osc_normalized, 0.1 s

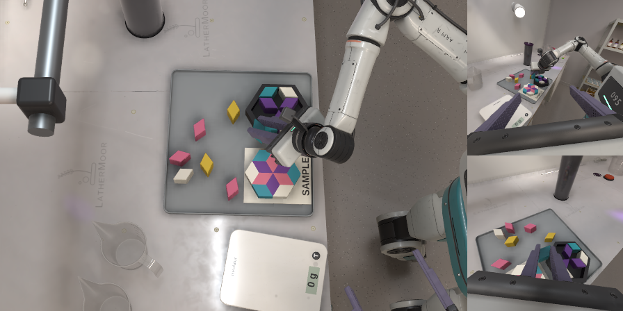R 532 -275 1011, 48 -47 -74, -71 -70 -1, 25. L 345 96 1184, 23 -91 -36, -88 -35 33, 128. Camera 635 259 2414, -3 -32 -95, -100 8 0

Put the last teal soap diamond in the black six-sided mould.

[-0.125, -0.077, -0.005, 0.000, 0.000, -0.112, 0.69, 0.000, 0.000, 0.000, 0.000, 0.000, 0.000, -1.00]
